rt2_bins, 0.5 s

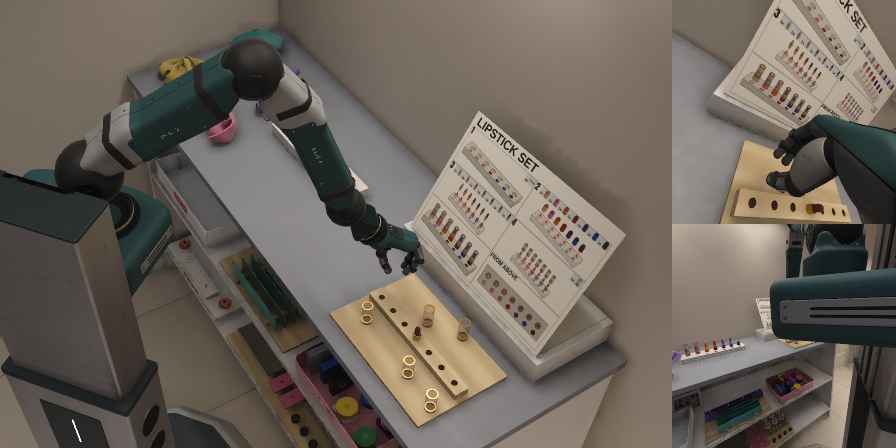R 343 -481 100, 1 0 -100, 48 -88 0, 20, tips 15 30 125, 24 64 125, 6 65 125. Base. Camera -798 -753 1401, 66 24 -71, 35 -94 1

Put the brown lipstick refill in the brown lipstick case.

0 64 77 122 128 129 92 203 128 128 128 128 128 128 128 128 128 128 128 128
